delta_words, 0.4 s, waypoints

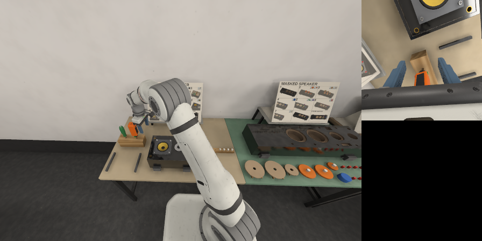R -239 585 533, 0 100 0, -30 0 -95, 62. Base. Head 2 44. Camera 816, 0 70 72, 100 0 0

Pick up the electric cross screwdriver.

R left 88 up 29 away 35 ccw 12 B500500500
